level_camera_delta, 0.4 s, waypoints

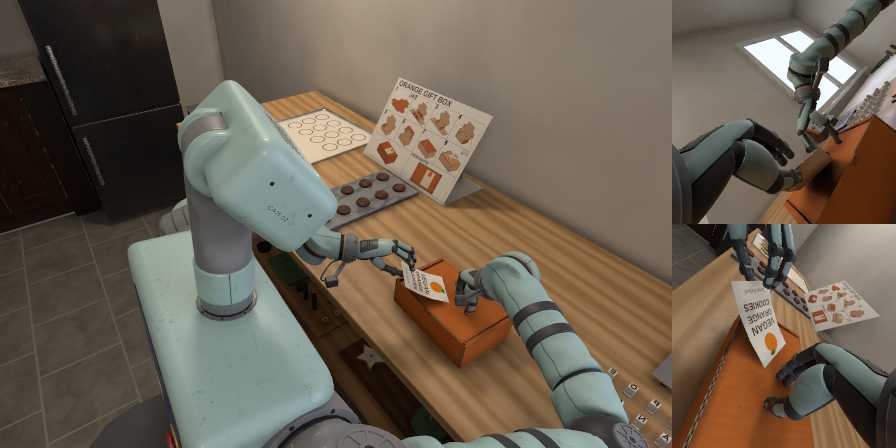R 272 671 601, 0 100 2, -8 -2 100, 25, tips 13 21 105, 18 58 105, 3 58 105. L 148 620 653, 72 69 -4, -69 72 4, 16, tips 13 -24 104, 18 -52 105, 4 -53 105. Base. Camera 757, 0 61 79, 100 0 0

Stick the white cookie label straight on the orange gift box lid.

R503486496500500500518t501488500i500511500m500512500 L496497504500504503518t500513500i500489500m500489500 B500500500
